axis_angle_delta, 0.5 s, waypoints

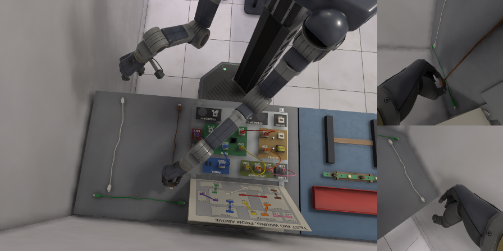R 567 -175 224, -3 -12 -99, 96 -28 1, 22, tips 15 21 124, 15 74 126, 6 44 74, -10 40 66, -21 39 60. L 718 245 60, 45 47 -76, -73 69 -1, 8, tips 15 -30 124, 16 -61 125, 6 -44 73, -10 -40 64, -22 -40 58. Base. Camera 685 309 1206, -16 -18 -97, -77 63 1

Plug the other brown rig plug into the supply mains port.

right position: -3.0 5.6 -4.7; rotation: -0.51 0.32 -0.80 11.4; thumb: 0.1 0.0 0.0; index: 0.0 0.0 0.0; middle: 0.0 0.0 -0.1; ring: 0.0 0.0 -0.1; little: 0.0 0.0 0.0
left position: -2.6 -0.4 3.5; rotation: -0.77 0.63 0.13 19.0; gripper: 0.0; thumb: 0.1 -0.7 -0.2; index: 0.1 0.7 -0.2; middle: 0.0 0.0 -0.6; ring: 0.0 0.0 -0.6; little: 0.1 -0.1 -0.4
base: 0.0 0.0 0.0
